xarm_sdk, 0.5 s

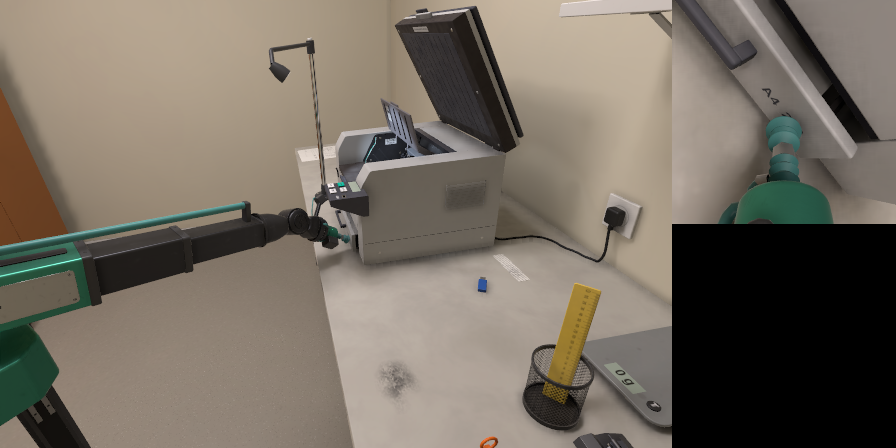R 267 901 36, 31 76 -56, 75 16 64, 40. Camera 824 156 570, -55 69 -46, 80 59 -8
arm.set_servo_cartesian([267.3, 900.8, 35.7, 131.2, -31.3, 133.2])
arm.set_gripper_position(850)

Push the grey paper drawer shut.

arm.set_servo_cartesian([277.1, 910.8, 35.1, 131.1, -31.3, 133.2])
